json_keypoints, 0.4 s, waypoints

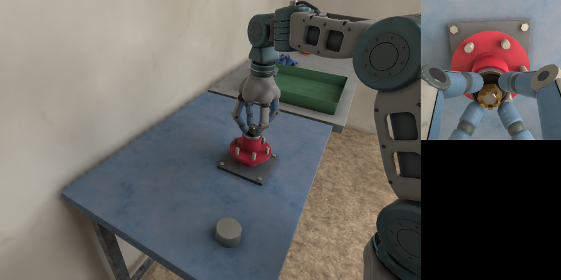R 505 -314 143, 0 0 -100, -80 60 0, 31, tips 0 -25 157, 25 0 158, 0 25 157, -25 0 158. Base. Camera 212 233 534, 52 -62 -59, -76 -65 2
{"arm": {"points": [504.7, -314.0, 263.2, 525.2, -329.0, 143.2, 484.8, -298.4, 143.2], "thumb": [0.0, -25.0, 157.2], "index": [25.4, 0.0, 158.0], "middle": [0.0, 24.7, 156.8], "ring": [-25.4, 0.0, 158.0]}, "base": [0.0, 0.0, 0.000]}

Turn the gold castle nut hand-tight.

{"arm": {"points": [505.3, -313.6, 262.8, 527.4, -325.7, 142.8, 483.5, -300.8, 142.8], "index": [25.5, 0.0, 158.0], "middle": [0.0, 24.5, 156.9], "ring": [-25.0, 0.0, 158.0]}}
